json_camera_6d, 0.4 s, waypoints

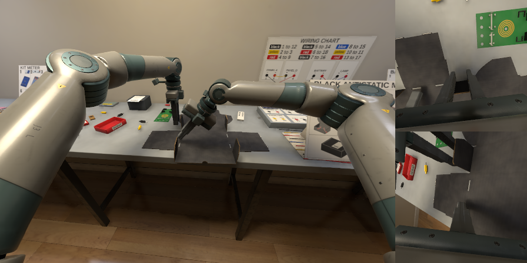R -74 19 582, -58 59 56, 81 52 29, 0. L -112 -57 697, -1 85 53, 4 -53 85, 31. Base. Head 0 32. Camera 363, 0 -85 -53
{"right": {"position": [-0.074, 0.019, 0.582], "rotation": [0.125, -0.621, 0.774, 0.806, 0.518, 0.286], "gripper": 0.000}, "left": {"position": [-0.112, -0.057, 0.697], "rotation": [-0.999, -0.028, 0.034, 0.043, -0.529, 0.847], "gripper": 0.031}, "base": [0.000, 0.000, 0.000], "head": [0.001, 0.557]}

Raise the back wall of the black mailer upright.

{"right": {"position": [-0.073, 0.038, 0.595], "rotation": [0.125, -0.621, 0.774, 0.806, 0.519, 0.286], "gripper": 0.000}, "left": {"position": [-0.100, -0.056, 0.697], "rotation": [-0.999, -0.027, 0.032, 0.042, -0.528, 0.848], "gripper": 0.074}, "base": [0.000, 0.000, 0.000], "head": [0.001, 0.557]}
